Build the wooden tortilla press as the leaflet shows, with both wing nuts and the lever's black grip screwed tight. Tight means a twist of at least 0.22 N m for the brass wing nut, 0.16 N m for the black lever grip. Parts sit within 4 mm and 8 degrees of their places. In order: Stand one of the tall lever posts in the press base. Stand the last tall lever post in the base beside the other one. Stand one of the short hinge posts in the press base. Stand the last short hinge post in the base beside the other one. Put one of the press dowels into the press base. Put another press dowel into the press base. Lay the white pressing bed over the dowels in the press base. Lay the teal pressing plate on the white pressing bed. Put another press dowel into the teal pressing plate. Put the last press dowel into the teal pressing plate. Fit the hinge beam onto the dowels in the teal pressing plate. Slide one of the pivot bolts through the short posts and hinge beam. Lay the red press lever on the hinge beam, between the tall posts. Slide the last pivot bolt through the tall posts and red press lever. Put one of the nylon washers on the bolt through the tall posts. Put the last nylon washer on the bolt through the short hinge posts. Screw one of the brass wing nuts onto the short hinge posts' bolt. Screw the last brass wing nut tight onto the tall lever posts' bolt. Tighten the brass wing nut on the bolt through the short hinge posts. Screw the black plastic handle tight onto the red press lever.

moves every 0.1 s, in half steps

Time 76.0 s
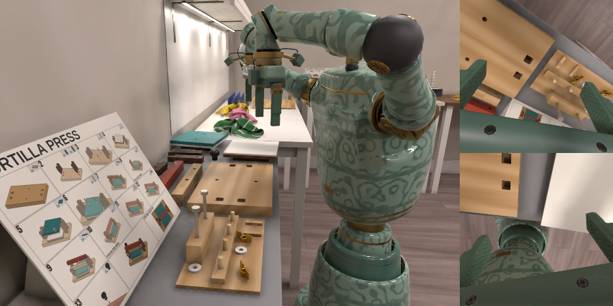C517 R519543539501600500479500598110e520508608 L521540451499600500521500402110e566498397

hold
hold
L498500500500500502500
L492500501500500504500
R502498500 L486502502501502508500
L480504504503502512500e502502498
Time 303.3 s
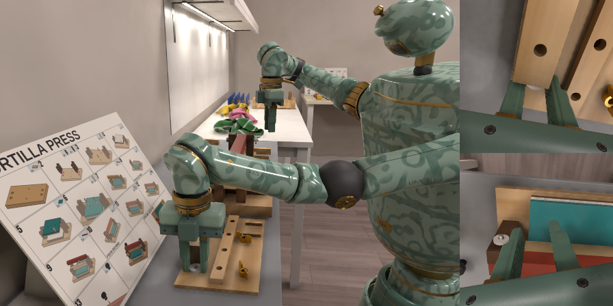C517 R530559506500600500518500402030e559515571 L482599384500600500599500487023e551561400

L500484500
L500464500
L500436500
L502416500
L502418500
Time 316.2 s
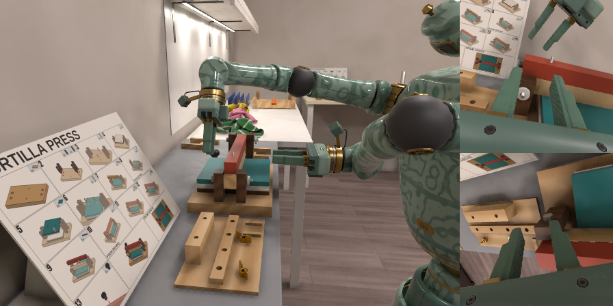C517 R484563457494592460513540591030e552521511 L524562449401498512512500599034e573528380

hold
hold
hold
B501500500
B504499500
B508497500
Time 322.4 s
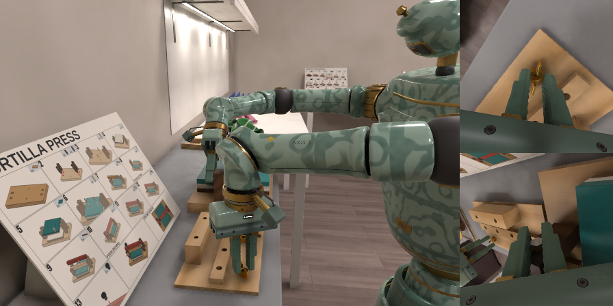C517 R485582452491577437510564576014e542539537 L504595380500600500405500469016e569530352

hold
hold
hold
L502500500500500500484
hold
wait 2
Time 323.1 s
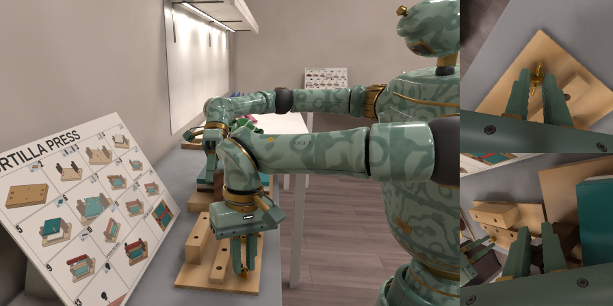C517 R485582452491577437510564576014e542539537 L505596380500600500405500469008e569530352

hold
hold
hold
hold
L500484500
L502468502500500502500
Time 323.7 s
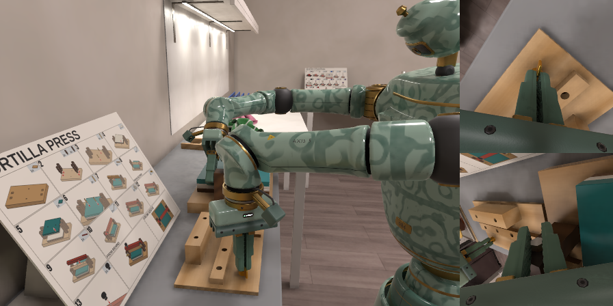C517 R485582452491577437510564576014e542539537 L504594380500600500405500469003e569530352

L506452513501502510500e511466489
L510446529500506520500
L515458559503510538500
L521478588503516556500
L525488608503520570500
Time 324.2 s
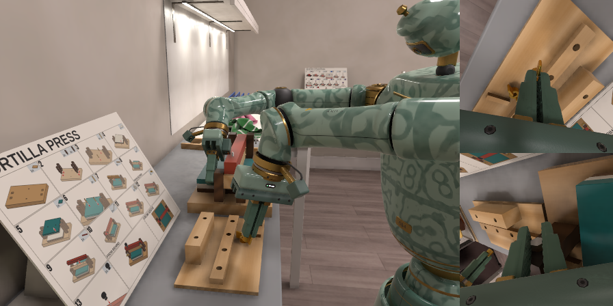C517 R485582452491577437510564576014e542539537 L508584395467594502408468478003e575523345

L530488615503520574500
L533488619501520576500
L533488621498520579500
L533486621494516579500e449564563
L535482619494514579500
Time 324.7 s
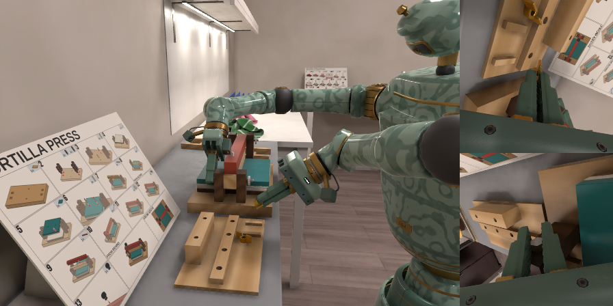C517 R485582452491577437510564576014e542539537 L516581426415551510448415493003e571529350

L537480616494510579500
L538478612493508577500
L533482591494504563500
L523488560495500543500e491558572
L514494529497500523500
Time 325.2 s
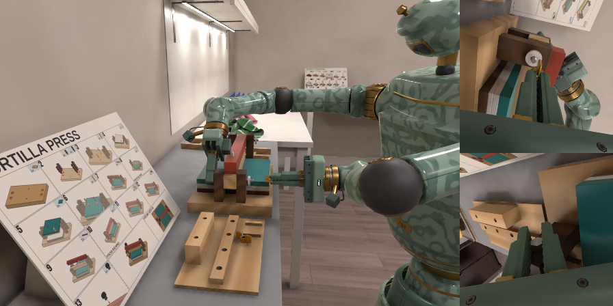C517 R485582452491577437510564576014e542539537 L524577449401502513498400499003e562552375

L505498509497500508500
L500500500498500502500
L500500500
hold
L500500500
L492502499
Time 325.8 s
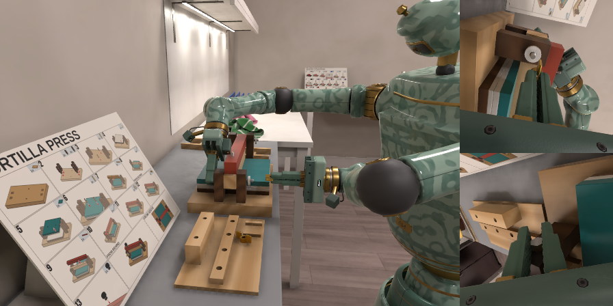C517 R485582452491577437510564576014e542539537 L524577449401500513500400500003e562553376

L479504496500498502500
L467506496
L463508496
L469506498
L480502500e497486506
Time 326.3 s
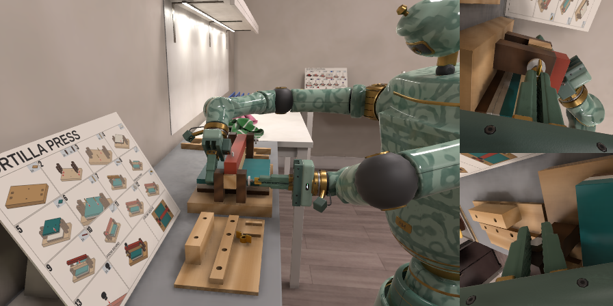C517 R485582452491577437510564576014e542539537 L516579448401499512501400500003e561550377

L490500501500500500500e497490506
L496500500e499496504
L498500500
hold
hold
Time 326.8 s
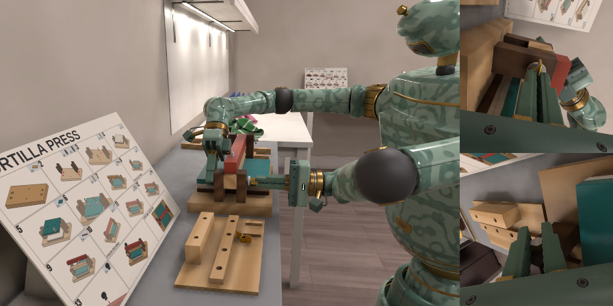C517 R485582452491577437510564576014e542539537 L514579449401499512501400500003e561549378

hold
L496500500
L492500501
L492500503
L494500503
L494500501
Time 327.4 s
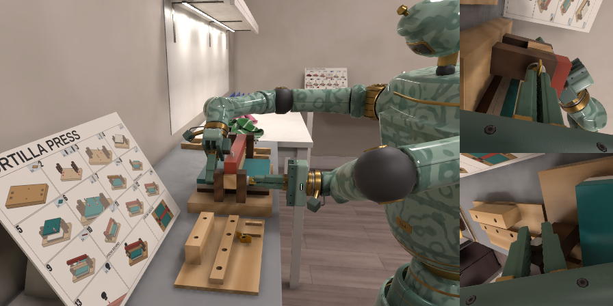C517 R485582452491577437510564576014e542539537 L513579449401498512501400500003e561548378

hold
R504500498500500498500
hold
L496500500492500501500
L496502500454500506500e494468519
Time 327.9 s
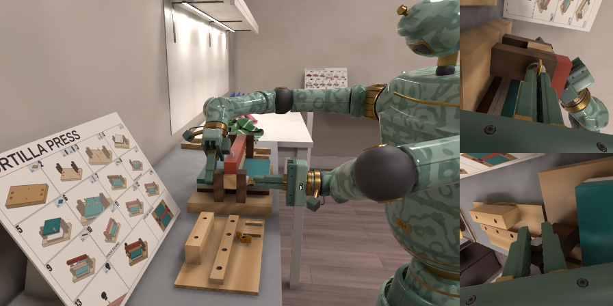C517 R485582452491577437510564576014e542539537 L513579449401499512502400505003e561548378

L496502500411500511500e490440535
L496502499389500514500e492424547
L496502499385500514500
L496502499387498514500e498460532
L496502499387498514500e500484514
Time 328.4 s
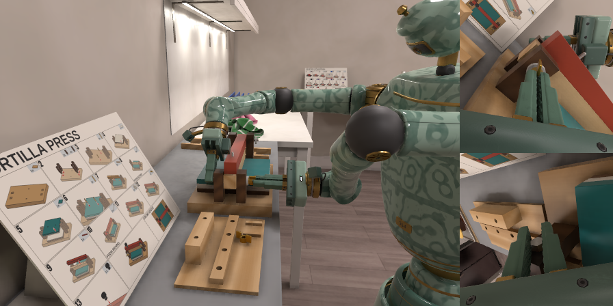C517 R485582452491577437510564576014e542539536 L513579449401498512512450586003e559533388

L496502499385498514500e501492506
L496502499385498514500e500494504
L498502498385500514500e500502498
L496502499385500514500e500498498
L496502499385500514500e500496502
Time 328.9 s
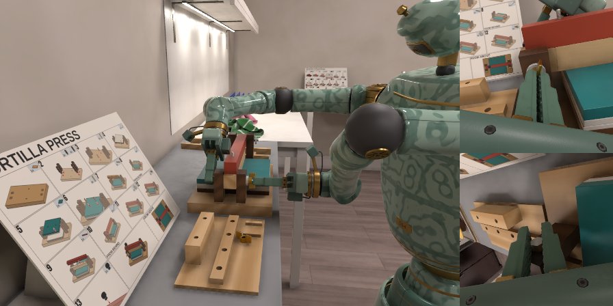C517 R485582452491577437510564576014e542539537 L512579449401498513510550586003e559532388

L498502498385500514500e500496504
L498502498385500514500e500502498
L498502498393500513500e500500500
L502502498431500509500e500504498
L508502499
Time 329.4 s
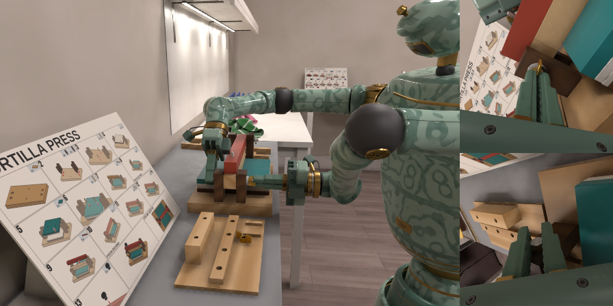C517 R485582452491577437510564576014e542539537 L513579449401498512501598522003e559532388

Le501510492
hold
hold
hold
L500502500545502492540
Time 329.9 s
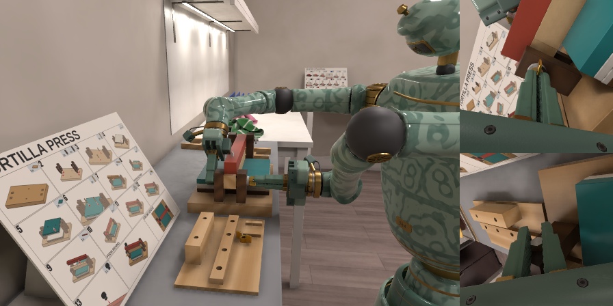C517 R486582452491577437510564576014e542539536 L513579449401498512501597524003e559534387

L498502502591502487540
L496502502611502486540e507570455
L496498502613502486512
L500496500613502486500e514568464
L500496500613500486500
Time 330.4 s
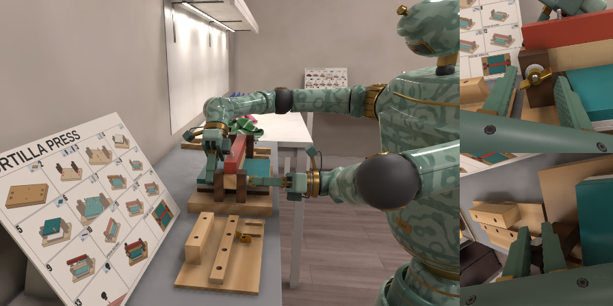C517 R485582452491577437510564576014e542539536 L512579449401499512512530595044e562551377

L498498500613500486500e521570475
L498498500613500488500
L500498500613502488500e528566484
L500498500611502486500
L498498500611502486500e531560492
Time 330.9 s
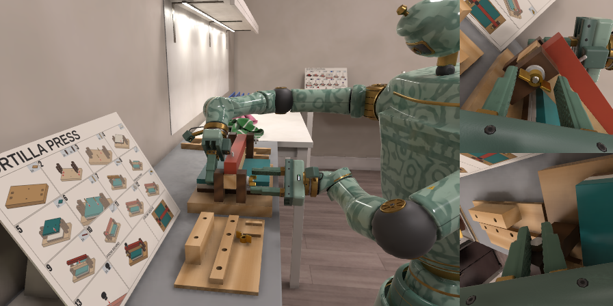C517 R485582452491577437510564576014e542539536 L511579449401499512510432573044e569569371

L498498502611500486500
L498498500613500486500e536560502
L500498498595500488460
L502500500516500500460
L502500502431500511470e473462497
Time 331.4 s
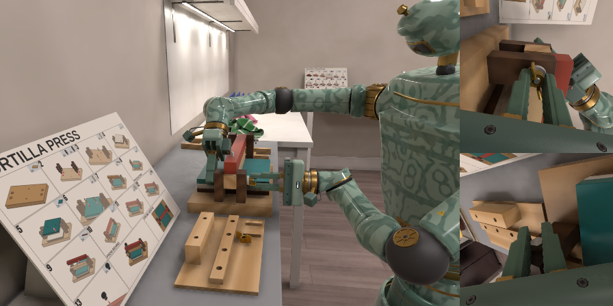C517 R486582452491577437510564576014e542539536 L511579449401499512504403524015e576581372

L500500502387500516500
L500500500377500515500e460426501
L502498500377500515500
L502498500377500517500e465424512
L502500502377500517500
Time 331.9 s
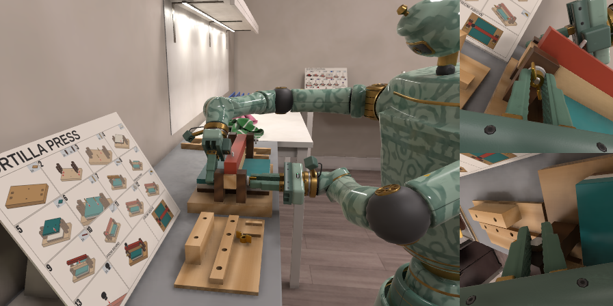C517 R486582452492577437510564576014e542539536 L511579449401498512512479597015e566563372

L500500502379500515500e471422524
L502500502379500515500
L502500500379500515500e480420535
L502500500379500515500
L502500500379500515500e490420550
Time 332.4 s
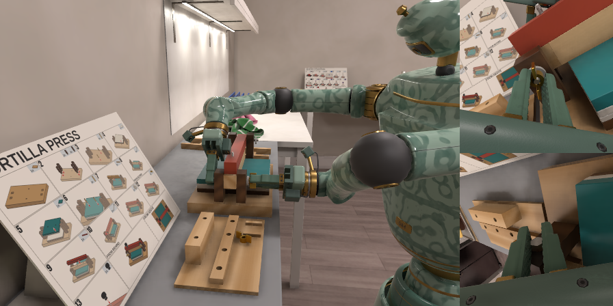C517 R486582452492577437510564576014e542539536 L511579449401499512506579561015e560543381

L502502500379500515500
L502502500389500514500e499448540
L502502500429498509500
hold
hold
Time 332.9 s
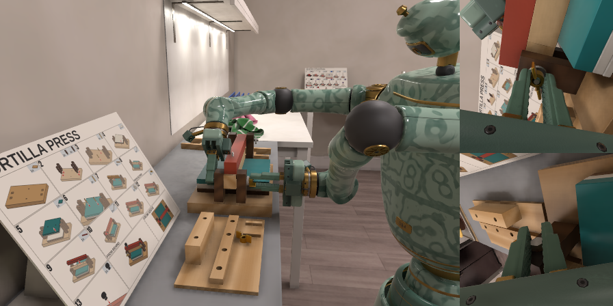C517 R486582452492577437510564576014e542539537 L511578449401498512498600500015e559531389

hold
hold
L500500500500500500500
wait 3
L500500500500500500500
hold
hold
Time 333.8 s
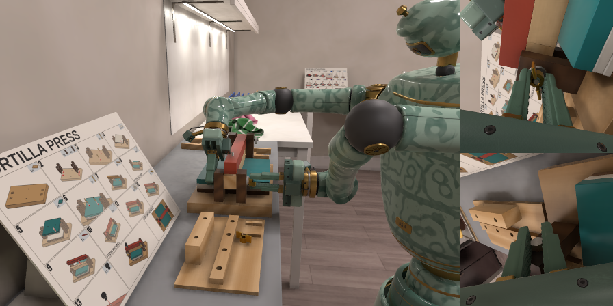C517 R485582452491577437510564576014e542539537 L510578449401498512498600498015e559531390

hold
L502500502553502491529
L502502502603502485500
L502502500623502483500e506578447
L500498500623500485500
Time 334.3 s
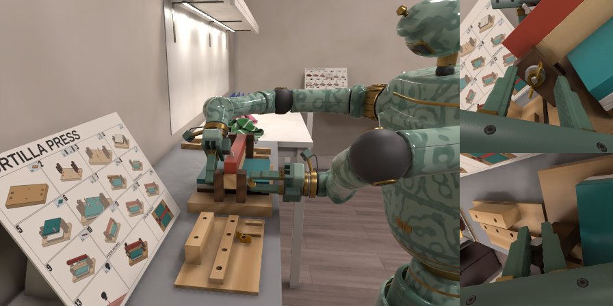C517 R485582452492577437510564576014e542539537 L511579449401499513507577563044e560542381

L500496502623500485500
L502498500621500487500e520576465
L502498500621502487500
L502498500621502487500
L500498500621502485500e528574482
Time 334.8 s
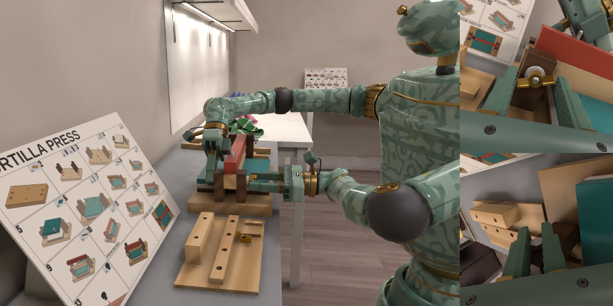C517 R485582452491577437510564576014e542539536 L511579449401499512512476596044e566563373

L500498500621500485500
L502498500619500485500e535568494
L502498500619502485500
L502496502621502487500e541562503
L502498500603500487460
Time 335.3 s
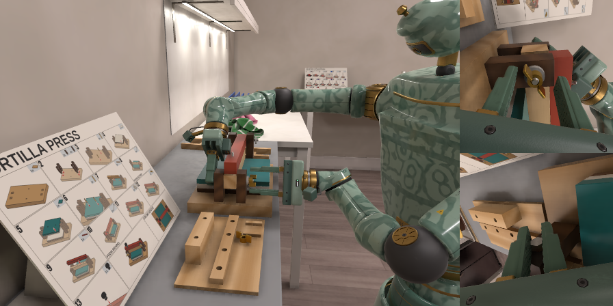C517 R485582452491577437510564576014e542539536 L510579449401499512504402521044e575581371

L502500500522500497460
L502500500433500510460e473464495
L500498500387500516484
L500498502377500517500e458428499
L502498502375500517500
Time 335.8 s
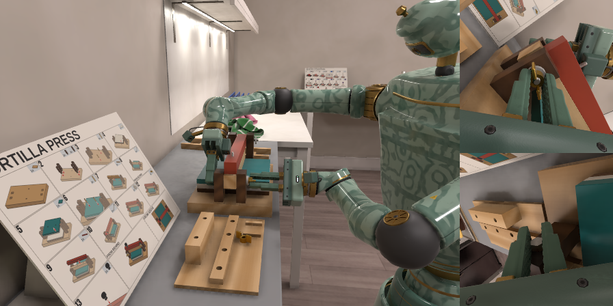C517 R485582452492577437510564576014e542539537 L510579449401499512511438578015e571573371

L502498500377500517500e463424511
L500500500377500517500
L500500500379500517500e470422522
L502500500379498515500
L502500500379498515500
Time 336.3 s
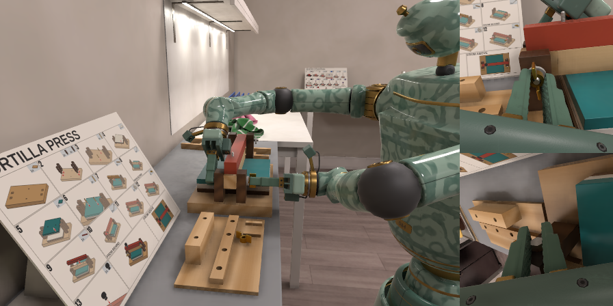C517 R486582452492577437510564576014e542539536 L511579449401499512510545589015e562554375

L500500500379500515500e481420539
L500500500379500515500
L502502500379500515500e492420553
L502502500389500514500
L500502500429500509500
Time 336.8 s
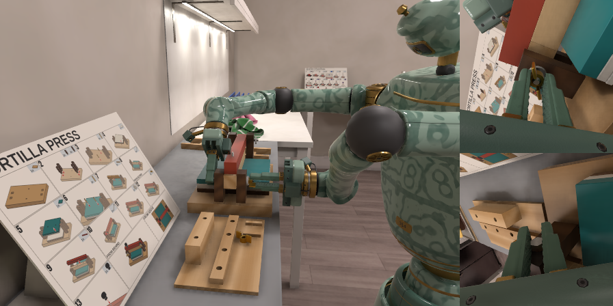C517 R486582452491577437510564576014e542539536 L510579449401498513499600505015e559533387

hold
L500502500496500499500
hold
hold
L500500500500500500500
hold
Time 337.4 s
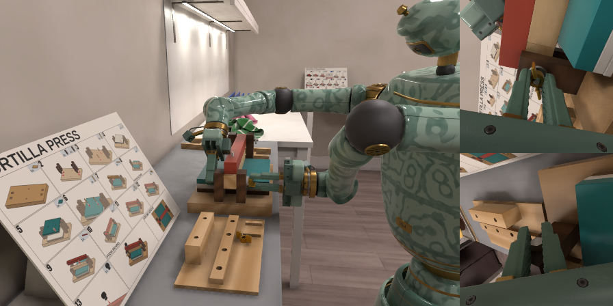C517 R485582452492577437510564576014e542539536 L510578449401498513498600499015e560531389

hold
hold
L500500500500500500500
hold
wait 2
L500500500512500499529
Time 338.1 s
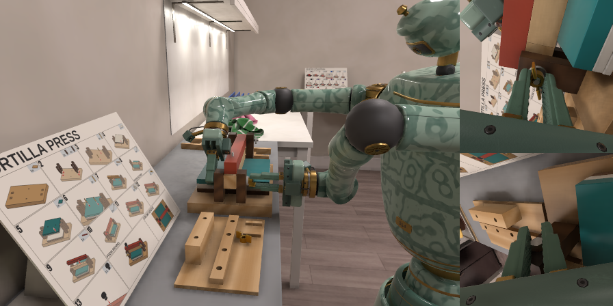C517 R485582452491577437510564576014e542539536 L510578449401498513498600497015e560531389

L502500502555500491500
L502500502601500486500
L502500500621500485500e506578449
L500498500623500487500
L500498502623502485500
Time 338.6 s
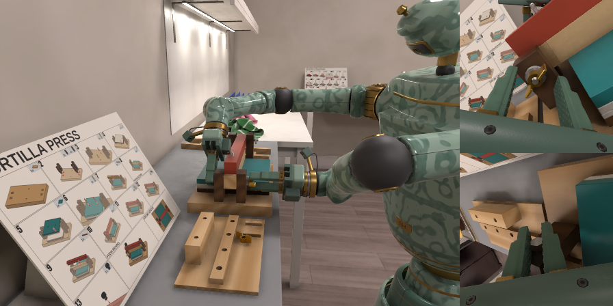C517 R485582452492577437510564576014e542539536 L510579449401499512507577563044e561546379

L502498500621502485500e520574465
L502496500621502487500
L502496500621500487500
L502498500621500485500e530574484
L502498500619502485500
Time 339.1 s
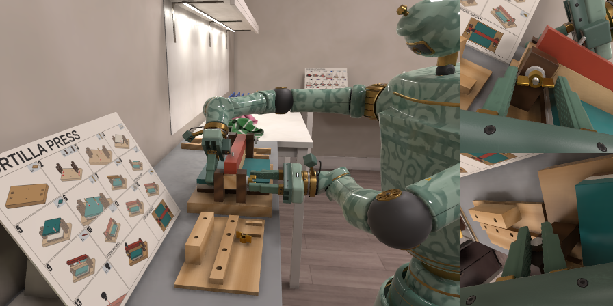C517 R485582452492577437510564576014e542539536 L510579449401499512511465593044e567567372

L500498500619502487500e535566494
L500498500621500485500
L502498500619500485500e539564505
L502498500603500487460
L502498500522500499460
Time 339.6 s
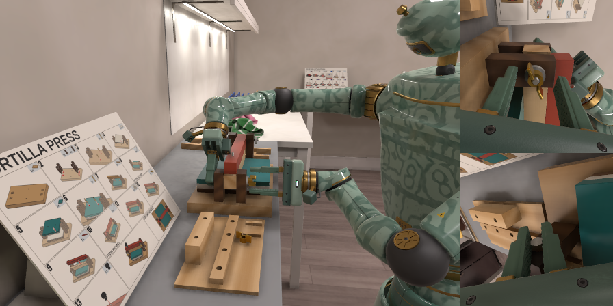C517 R485582452492577437510564576014e542539536 L510579449401499512502401514036e577584372

L502500502433500510464e475462493
L502498500387500516500
L500498500377500517500
L502498502377500517500e460428503
L502500502379500515500
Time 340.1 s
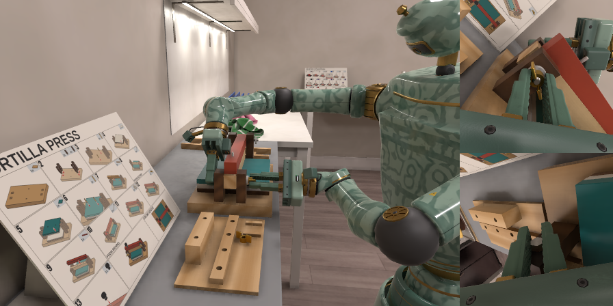C517 R486582452492577437510564576014e542539536 L510579449401498512511448585015e569570371

L502500502379500515500e465424514
L502500502379500517500
L502498502379500517500e473418526
L502498500381500515500
L502500500381500515500
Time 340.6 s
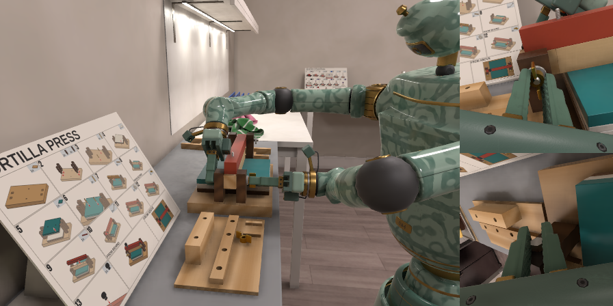C517 R485582452492577437510564576014e542539536 L510579449401498512509554583015e561550377

L502500502379500515500e487422544
L502500502377498515500
L502502500387498514500
L502502500429500509500e498454536
hold
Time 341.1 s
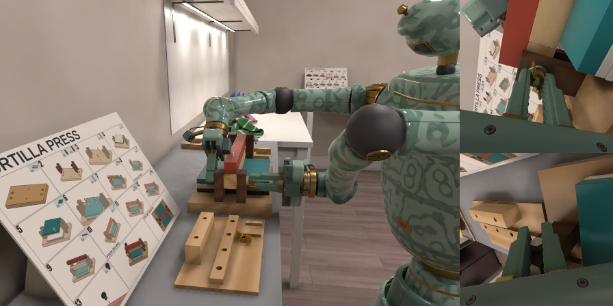C517 R486582452491577437510564576014e542539536 L510578449401498512498600502015e560532388

hold
hold
L500500500500500500500
hold
hold
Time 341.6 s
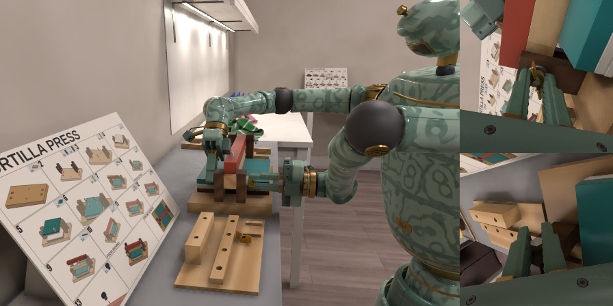C517 R485582452491577437510564576014e542539537 L510578449401498513498600499015e559531389

hold
L500500500500500500500
hold
hold
hold
L502500500510500499529
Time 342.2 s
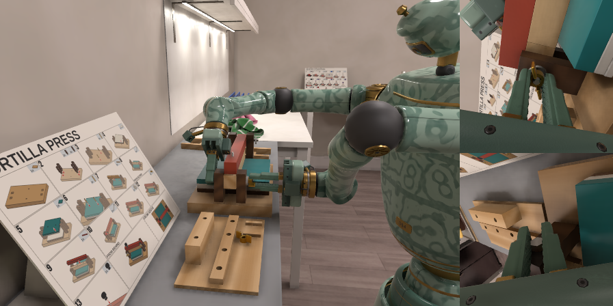C517 R485582452491577437510564576014e542539536 L510578449401498513498600499015e559531389

L502500502551500492500
L502502502595502486500
L502500502617502486500e506574449
L502498500621502485500
L502496502621500485500e515576460
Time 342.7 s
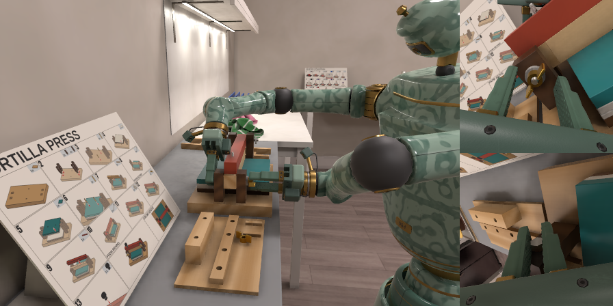C517 R485582452492577437510564576014e542539536 L510579449401499513508570571044e561546379

L502496500621500485500
L500498500621500487500e525576473
L500498500621502487500
L502498500621502487500e530572482
L502498500621502485500
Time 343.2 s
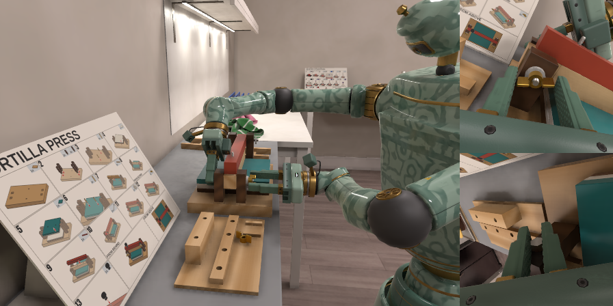C517 R485582452491577437510564576014e542539536 L510579449401499512512465593044e567566372

L500498500621502485500e535568494
L502498502619500485500
L502498500619500485500e541564505
L502498500605500487460
L502498500522500499460
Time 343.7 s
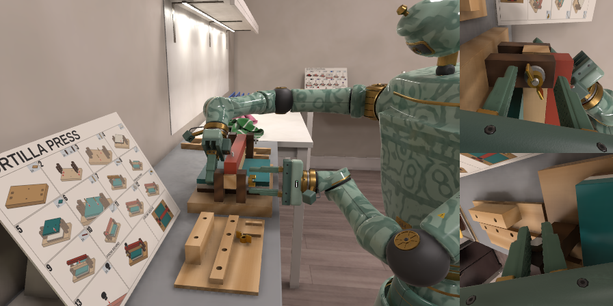C517 R485582452491577437510564576014e542539536 L510579449401499512502401513044e577584372

L502500502433500510460e473462493
L500500500387500516500
L500500500377500515500e457428497
L502500500379498515466
L500498500379498515500e463426511
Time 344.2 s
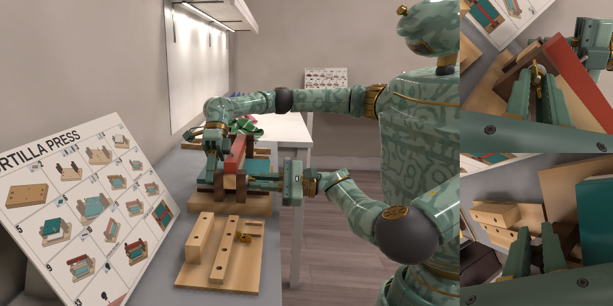C517 R485582452492577437510564576014e542539537 L510579449401498512511448585015e569570371

L500498502379498515500
L502498502379500515500e470422520
L502498500379500515500
L502498502379500517500e478420531
L502500502379500517500
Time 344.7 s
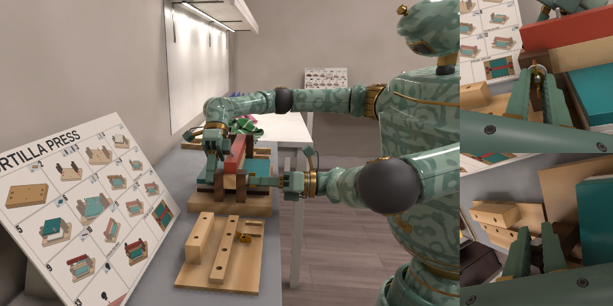C517 R485582452492577437510564576014e542539536 L510579449401498512509555583015e561550377

L500500502381500515500
L502500502379500515500e490418550
L502500502387500514500
L502500502428500507500
L500502502474500501500
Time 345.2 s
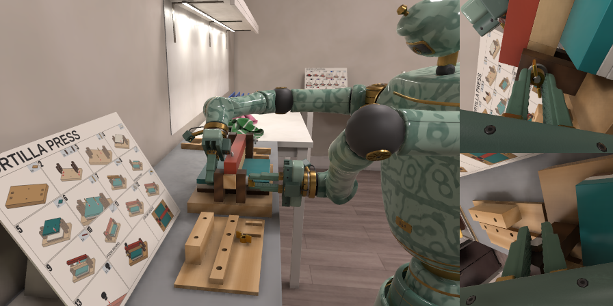C517 R485582452492577437510564576014e542539536 L510578449401498512499600502015e559532388

hold
hold
L500500500500500500500
hold
hold
hold
L500498500500500500500
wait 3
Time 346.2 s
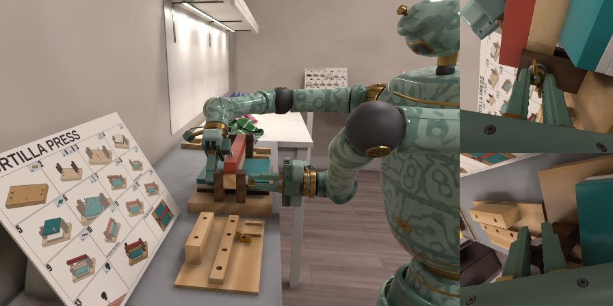C517 R485582452491577437510564576014e542539536 L510578449401498513498600500015e560531388

L502500502552500494529
L502502504601500486500
L500502502621500483500e506578451
L500498502621502485500
L502498502621502487500
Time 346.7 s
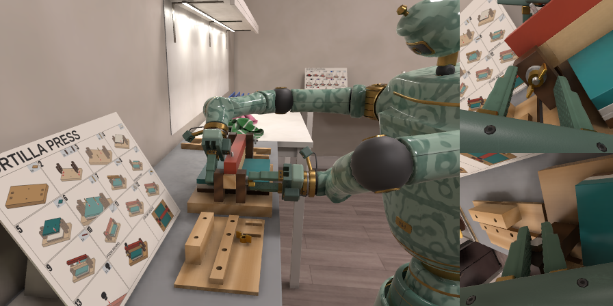C517 R485582452491577437510564576014e542539536 L510579449401499512508570571044e561546379

L502498500621500487500e520578467
L502498500621500485500
L502498502621502485500
L502498500619502487500e530570484
L502498500621502487500
